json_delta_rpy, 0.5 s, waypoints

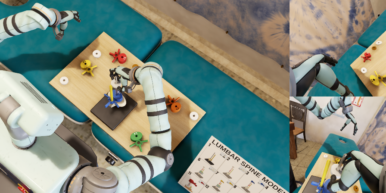R 418 5 953, -41 14 -90, 32 95 0, 21, tips 15 15 90, 14 60 91, 5 37 57. L 470 276 1007, 0 0 -100, -100 0 0, 81, tips 13 10 103, 18 -89 104, 3 -89 105. Camera -39 -423 2339, 33 21 -92, 62 -78 4

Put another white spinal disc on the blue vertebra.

{"right": {"position": {"x": 0.3, "y": -0.3, "z": -77.0}, "rotation": {"roll": -0.1, "pitch": -0.1, "yaw": 0.0}, "grip": 0.23, "thumb": {"thumb_x": -0.2, "thumb_y": 1.0, "thumb_z": -0.5}, "index": {"index_x": 0.0, "index_y": -2.9, "index_z": -0.9}, "middle": {"middle_x": 0.0, "middle_y": 0.0, "middle_z": -0.6}}, "left": {"position": {"x": 0.2, "y": 0.0, "z": -0.2}}}
